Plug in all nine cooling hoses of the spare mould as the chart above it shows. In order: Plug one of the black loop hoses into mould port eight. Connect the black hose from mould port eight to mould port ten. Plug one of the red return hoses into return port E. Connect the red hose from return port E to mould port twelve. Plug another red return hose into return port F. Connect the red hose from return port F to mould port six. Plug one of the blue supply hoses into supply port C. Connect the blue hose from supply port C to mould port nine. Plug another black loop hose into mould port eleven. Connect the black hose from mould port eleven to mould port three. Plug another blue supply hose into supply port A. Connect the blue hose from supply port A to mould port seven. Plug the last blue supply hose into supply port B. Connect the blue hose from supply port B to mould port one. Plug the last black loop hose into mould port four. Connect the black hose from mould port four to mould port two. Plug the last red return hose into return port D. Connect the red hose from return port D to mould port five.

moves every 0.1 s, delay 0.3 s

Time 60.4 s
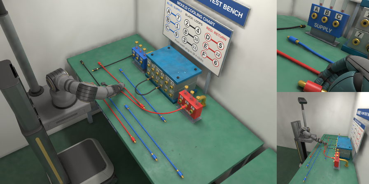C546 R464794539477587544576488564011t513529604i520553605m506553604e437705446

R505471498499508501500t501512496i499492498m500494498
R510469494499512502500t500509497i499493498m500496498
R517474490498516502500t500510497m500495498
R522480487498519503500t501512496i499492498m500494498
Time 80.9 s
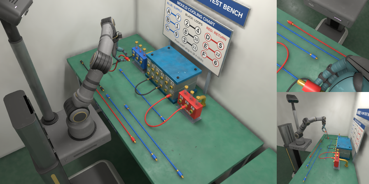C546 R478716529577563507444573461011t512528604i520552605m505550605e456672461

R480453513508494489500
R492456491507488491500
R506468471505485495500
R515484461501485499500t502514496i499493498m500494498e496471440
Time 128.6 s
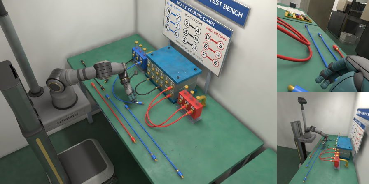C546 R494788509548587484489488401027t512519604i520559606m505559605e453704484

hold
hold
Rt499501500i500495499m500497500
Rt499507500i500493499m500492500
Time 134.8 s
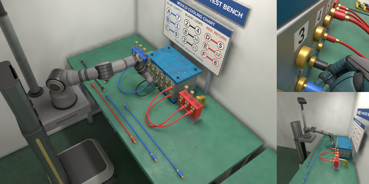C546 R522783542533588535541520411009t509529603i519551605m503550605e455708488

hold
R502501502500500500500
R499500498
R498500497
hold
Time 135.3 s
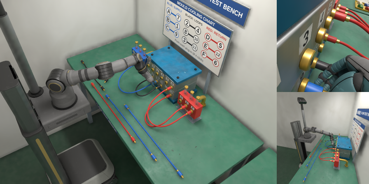C546 R523782542534588535540520411009t509529603i519552605m503551605e455709489

R499500498t504517494i499491497m501491496
Rt503502499i500500499m501501499
Rt502492501i500507500m501508500
Rt502491501i500508500m501509500
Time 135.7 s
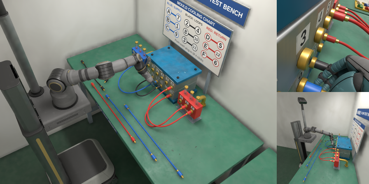C546 R523782542534588535540520411010t510529603i520551605m503551605e455707487

Rt501491501i500507501
Rt501495500i500503500
Rt500499500m500501500
R499497499
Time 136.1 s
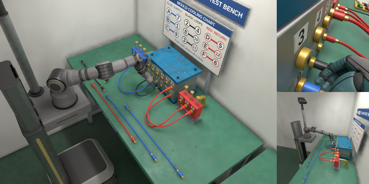C546 R523782542534588535540520411021t512523604i520557605m505557605e455707487

R495486495m500499500e497492488
R489472489
R479460481
R470456476
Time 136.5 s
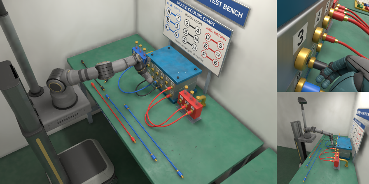C546 R523782541534588535540520411028t513519604i520560605m505560605e455707487

R462457472
R457460471e471461464
R455463471500500501500e467464465
R455465471e463467467
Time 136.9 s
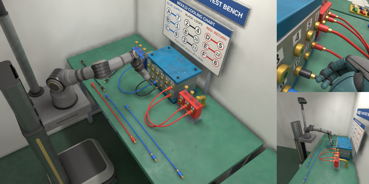C546 R516770536534587535540520411027t513519605i520560605m505559605e451697478

R460470475e464472473
R468476479
R480485488
hold
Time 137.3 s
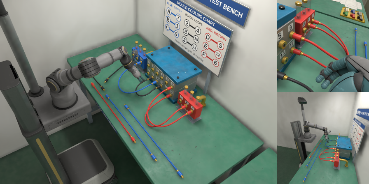C546 R502758527534587535540520411027t513519605i520560605m505559605e439684466

R498498499
hold
hold
hold
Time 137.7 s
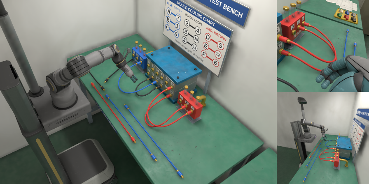C546 R492750520534587535540520411027t513519605i520560605m505559605e430678460

hold
hold
R501501501
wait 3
R495503505499506499500
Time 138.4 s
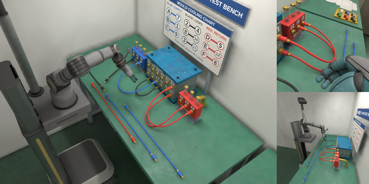C546 R492750520533588535540521411027t513519605i520560605m505559605e430678460

R490507511499511499500
R485511517498517499500
R483513519498520499500
R483513519498522499500
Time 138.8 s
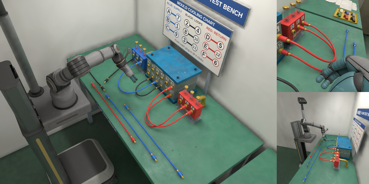C546 R492750520533588535540520411027t513519605i520560605m505559605e431678461

R483513519498522499500
R484512518498522500500
R484511517497522500500e518517533
R485511516497522500500
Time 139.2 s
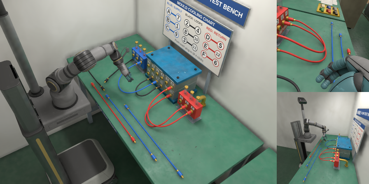C546 R486754527542588524517518403027t513519605i520560605m505559605e437679473

R486511516497522500500
R487511516498522500500
R487511516498522500500e507515532
R487511516497522500500e503512533
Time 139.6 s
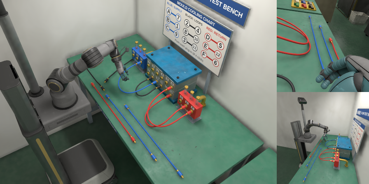C546 R481758532547588510493515401027t513519605i520560605m505559605e443684485

R487510516497522500500e499509534
R486510516498522501500e497509532
R487509516498522501500e498512528
R487508516498522501500e497513527
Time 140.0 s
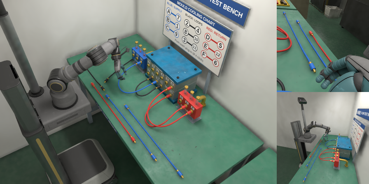C546 R476762537548588494466512407027t513519605i520560605m505559605e446689496

R487508516498522501500e497513524
R487507516498522501500
R487506516498522501500
R487506517498522501500
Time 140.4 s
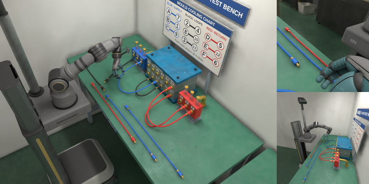C546 R470766543542588477438509422027t513519605i520560605m505559605e446693507

R487506517498522502500
R487505516499521502500
R486504516499521502500
R486504516499522502500
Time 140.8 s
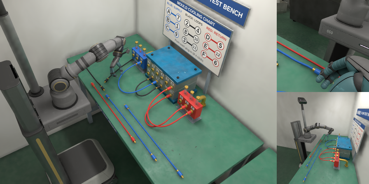C546 R465769549533587464419506442027t513519605i520560605m505559605e445700515

R487505516499522502500e502519506
R487506516499522502500
R487507515499522502500
R487509515499522502500
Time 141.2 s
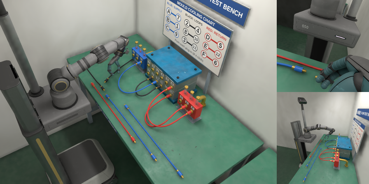C546 R460770554521587456407503462027t513519605i520560605m505559605e445706519

R488512515500522503500
R488515514500522503500e505518495
R488518513500522503500e508522491
R488521513500523502500e510524488
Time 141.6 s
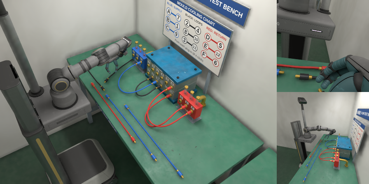C546 R454773561504587450400500493027t513519605i520560605m505559605e446712521

R489523513500522502500e508522488
R491521511501519502500e506518488
R493517508501515502500e506517489
R495510505501510501500
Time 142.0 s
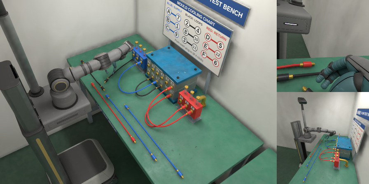C546 R450779565489586451401497517027t513519605i520560605m505559605e448719519

hold
hold
hold
hold
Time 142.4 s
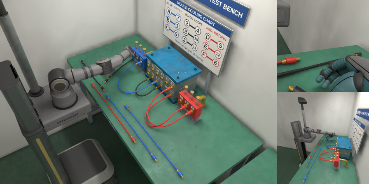C546 R446786569476586455408495539027t513519605i520560605m505559605e450726515

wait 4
R499507494503502503500
R497513489505504505500e509514480
R496516487505504505500e509516478
R496514490
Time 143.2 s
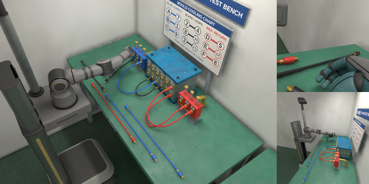C546 R446786570475586456409495541027t513519605i520560605m505559605e450726515

R495514492
R495513494
R497508495
hold
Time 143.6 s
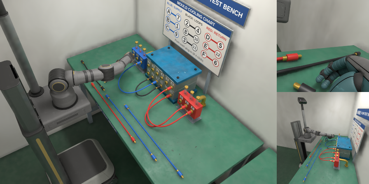C546 R444791566469587461411488544027t513519605i520560605m505559605e453730508

Rt499502500i500498500m500498500
R500503499500500501500t499507500i500493500m500492500
Rt499505500m500494500
Rt499505499i500498500m500498499
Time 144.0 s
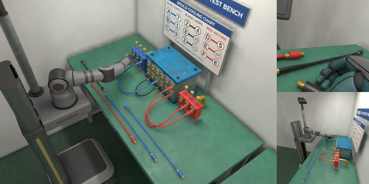C546 R443794565469587461411488544026t514521604i520560605m505559605e453731507

Rt500512497i499495499m500494498
Rt501518494i499493498m499491497
Ri499492497
Rt501514495i499491497m499491497
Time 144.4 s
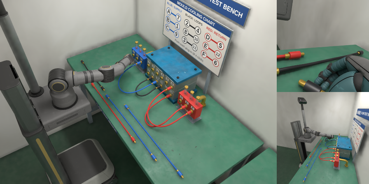C546 R443794565469587461411487544016t514526604i520554605m505555605e453731507

Ri498490497
hold
hold
R501488499
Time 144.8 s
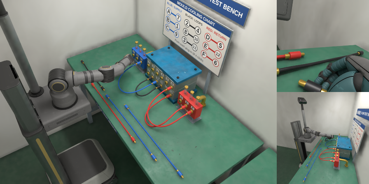C546 R443794565468587462411487544011t514530603i520554605m505553604e453731507

R500474499500500500500
R500460499t501512496i499492497m500494498
R500453499t501509497i499494498m500496499
R500450499t501510497i499493498
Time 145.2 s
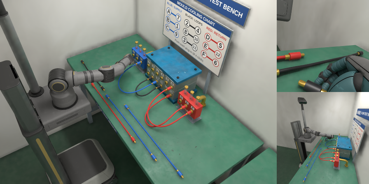C546 R443794565468587461411487544011t514529604i520554605m505552604e453731506

R500450499t501512496m500494498
R500457499t501514495i499491497m500493497
R500465500t501515494
R500479500t501516494i499490497m500492497
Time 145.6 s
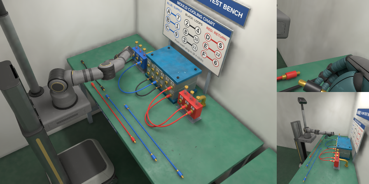C546 R443776565469587462411487544012t514529604i520553605m505552605e454722503

Rt501510497i499493498m500495498
R500497499
hold
hold
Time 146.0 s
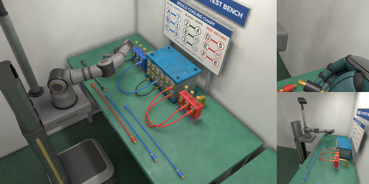C546 R443765565468587462411487544011t513529604i520553605m505551605e454716502

hold
R501500499 B500501500
R502500498 B500502500
R503500496 B500504500
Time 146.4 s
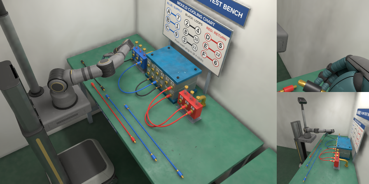C546 R443764565468587462411487544011t513528604i520553605m505551605e454716501

R504499494 B500506500
R504499493 B500507500
R505499492 B500509500
R506500489 B500510499
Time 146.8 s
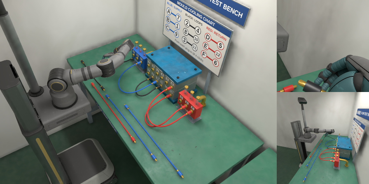C546 R443764565468587462411487544011t513528604i520553605m505551605e454716502

R507500488 B500512499
R508500487 B500513500
R509499486e502502489 B500514500
R510499485 B500515500
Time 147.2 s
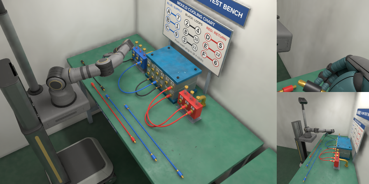C546 R443764565468587462411487544011t513528604i520553605m505551605e452715502

R510499484 B501516500
R510500484 B501516499
R511500484 B500516499
R511499483 B500516500
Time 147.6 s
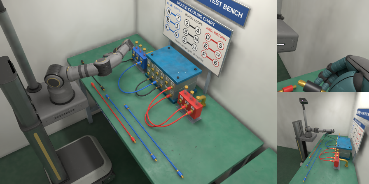C546 R443764565468587462411487544011t513528604i520553605m505551605e450715504

R510499483 B500516500
R510500484 B500516500
R510500484 B500515500
R509499485 B500514499
